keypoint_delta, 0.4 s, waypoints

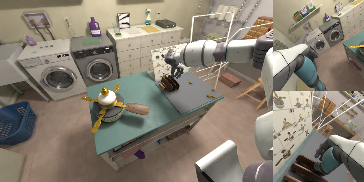R 343 571 730, 1 100 -1, 91 -1 41, 15, tips 21 40 153, 34 75 154, 9 76 155. L -591 126 58, 0 100 0, 42 0 -91, 119, tips 21 14 152, 30 -130 154, 6 -130 154. Base. Head -25 46. Camera 684, 0 72 69, 100 0 0

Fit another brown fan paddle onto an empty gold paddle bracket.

R500504499504500504496500500t500501500i500499500m500499500 L500500500 B500500500 E500500
